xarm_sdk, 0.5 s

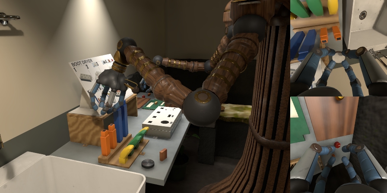R 740 -540 84, 43 -19 -88, 51 -75 41, 37, tips 0 -29 179, 28 0 179, 0 29 179, -28 0 179. L 671 410 242, 40 14 -91, -54 84 -11, 37, tips 0 28 179, 28 0 179, 0 -28 179, -28 0 179. Base. Camera 237 1239 555, 27 -92 -28, -96 -27 -3
right.set_servo_cartesian([740.3, -540.1, 83.9, 154.9, -12.7, 40.3])
right.set_gripper_position(163)
right.move_thumb(0.0, -28.5, 179.0)
right.move_index(28.4, -0.1, 178.8)
right.move_middle(0.0, 28.5, 178.9)
right.move_ring(-28.4, -0.1, 178.9)
left.set_servo_cartesian([670.7, 410.3, 241.5, -172.9, 24.1, -144.4])
left.set_gripper_position(160)
left.move_thumb(0.0, 28.0, 178.5)
left.move_index(28.4, 0.3, 178.7)
left.move_middle(0.4, -28.2, 178.9)
left.move_ring(-28.0, 0.0, 178.9)
base.move(0.0, 0.0, 0.0)

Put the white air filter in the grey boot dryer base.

right.set_servo_cartesian([740.4, -540.2, 84.0, 155.0, -12.7, 40.2])
right.set_gripper_position(165)
right.move_thumb(0.0, -28.3, 179.0)
right.move_index(28.8, -0.1, 179.0)
right.move_middle(0.0, 28.9, 179.1)
right.move_ring(-28.8, -0.1, 179.0)
left.set_servo_cartesian([588.0, 330.1, 250.3, -177.6, 23.0, -155.8])
left.set_gripper_position(95)
left.move_thumb(0.0, 20.0, 175.0)
left.move_index(16.2, 0.1, 173.4)
left.move_middle(0.2, -16.0, 173.6)
left.move_ring(-15.8, 0.1, 173.7)
